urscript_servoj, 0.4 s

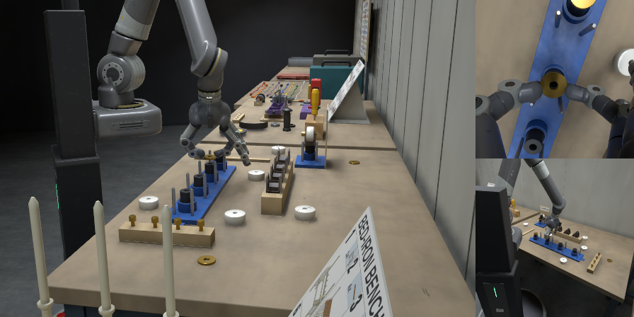R joints 34 18 -33 133 13 55 -85, 246 -278 84, 8 24 -97, 95 -32 0, 27, tips 0 -27 158, 30 102 173, 0 22 161, -30 101 174. Torso joints 767. Base. Camera -207 -1558 443, 37 89 -26, 92 -39 -1
servoj([0.5918, 0.3223, -0.5835, 2.3139, 0.2293, 0.9578, -1.4781])
rq_move(211)
set_thumb([0.000, -0.027, 0.158])
set_index([0.030, 0.102, 0.173])
set_middle([0.000, 0.022, 0.161])
set_ring([-0.030, 0.101, 0.174])
set_torso([0.767])
set_base([0.000, 0.000, 0.0000])

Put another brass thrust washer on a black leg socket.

servoj([0.6135, 0.3634, -0.5635, 2.3167, 0.2802, 0.9207, -1.5086])
rq_move(235)
set_thumb([0.000, -0.026, 0.158])
set_middle([0.000, 0.020, 0.160])
set_ring([-0.030, 0.101, 0.173])
set_base([0.000, 0.000, 0.0005])
